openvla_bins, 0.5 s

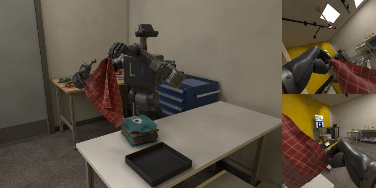R -352 -54 1301, 43 78 -45, -54 -18 -82, 0, tips 16 42 123, 21 55 125, 4 49 126, -12 47 122, -28 49 109. L -160 -199 1150, -44 74 -51, 28 65 70, 0, tips 16 -46 121, 21 -58 125, 4 -54 124, -13 -53 122, -28 -55 109. Base. Camera 1482, 2 -96 -29

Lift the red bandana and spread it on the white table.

114 91 138 124 141 185 0 128 128 128 128 128 128 128 128 128 128 128 128 128 128 128 133 135 135 128 130 128 0 127 126 128 128 128 128 128 128 128 128 129 128 129 129 128 128 128 128
